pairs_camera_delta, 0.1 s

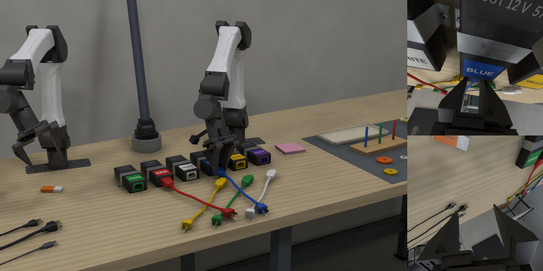R -418 72 1609, 50 86 -5, 83 -46 32, 75. L 47 103 1796, 23 97 -12, 89 -16 44, 26. Camera 719, -1 -94 -33

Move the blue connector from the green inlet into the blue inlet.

R: position x=+0 y=+0 z=+0 | L: rotation rx=+0.1 ry=+0.0 rz=+0.0 grip=+26
